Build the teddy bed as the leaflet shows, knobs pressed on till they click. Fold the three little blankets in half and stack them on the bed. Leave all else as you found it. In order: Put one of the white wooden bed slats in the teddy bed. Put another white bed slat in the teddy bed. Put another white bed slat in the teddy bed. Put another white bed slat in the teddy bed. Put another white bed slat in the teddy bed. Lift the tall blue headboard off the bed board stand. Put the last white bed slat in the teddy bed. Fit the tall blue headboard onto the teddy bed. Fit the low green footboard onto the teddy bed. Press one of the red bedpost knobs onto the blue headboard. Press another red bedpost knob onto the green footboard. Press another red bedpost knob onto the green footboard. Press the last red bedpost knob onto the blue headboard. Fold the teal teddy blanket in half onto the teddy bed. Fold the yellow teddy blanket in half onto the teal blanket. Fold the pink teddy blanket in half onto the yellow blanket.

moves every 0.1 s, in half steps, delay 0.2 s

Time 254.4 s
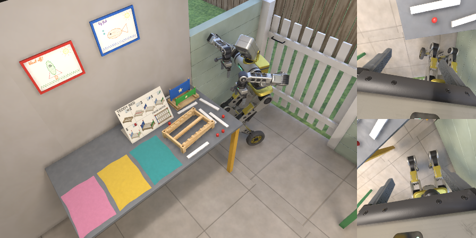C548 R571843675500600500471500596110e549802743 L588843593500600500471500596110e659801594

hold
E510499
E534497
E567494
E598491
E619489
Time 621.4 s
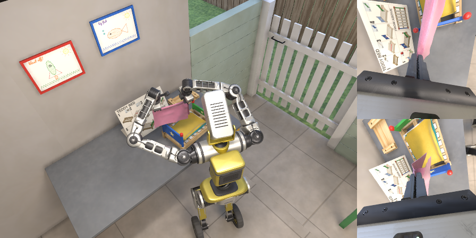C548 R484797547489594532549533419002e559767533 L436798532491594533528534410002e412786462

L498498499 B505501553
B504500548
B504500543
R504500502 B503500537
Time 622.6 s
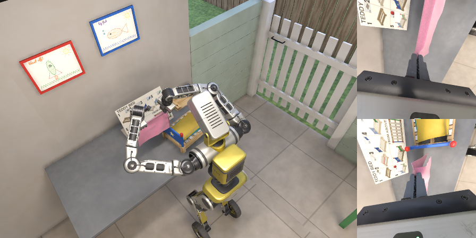C548 R453797527480594527573533440002e527767539 L413797498480594528556534425002e413786424

hold
hold
R500500500500500500500 L500500500500500500500
hold
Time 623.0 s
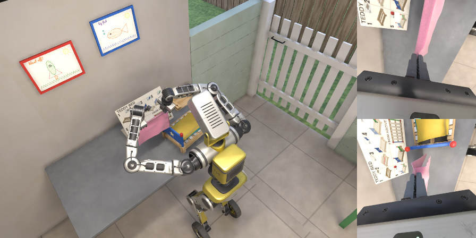C548 R453797527480594527573533440002e528767539 L413797498480594528556534425002e413786424

hold
hold
hold
hold
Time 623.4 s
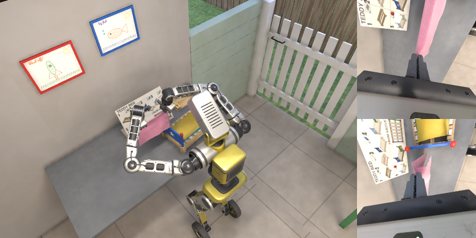C548 R453797527479594527573533440002e528767539 L413797498480594528556534425002e413786424

hold
hold
R504500509 L505500508
R511500521500498500500 L510500518499498502500
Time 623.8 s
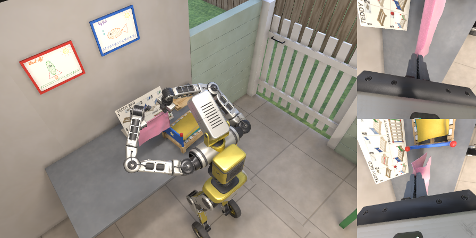C548 R453797527479594527573533440002e528767539 L413797498480594528556534425002e413786424

R517502537500496500500 L519500533501496503500
R523500550500496500500 L528500546501494503500e510472530
R528500560501496498500 L534500554501494503500e513464539
R531500567501494498500 L538498559502492504500
